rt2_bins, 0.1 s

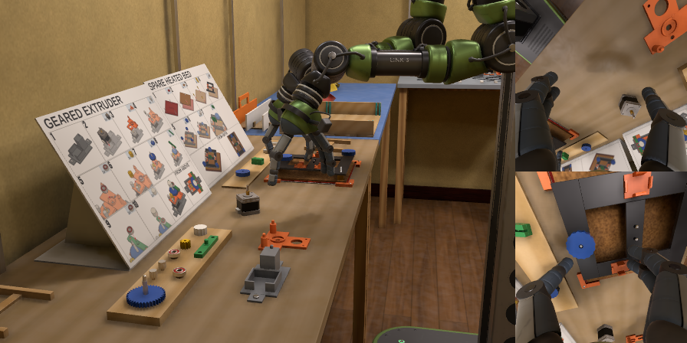R 457 25 52, -12 1 -99, -99 7 12, 79, tips 0 -50 146, 12 46 146, -12 46 147. L 371 328 96, 0 0 -100, 71 71 0, 122, tips 0 70 146, 12 -69 147, -12 -69 147. Base. Camera 146 1482 444, 26 -93 -28, -97 -26 -2

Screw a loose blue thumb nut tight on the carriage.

0 128 128 128 128 128 128 102 128 129 128 128 128 128 128 128 128 128 128 128 128 128 128 9 128 128 128 128 128 128 128 128 128 128 128 128
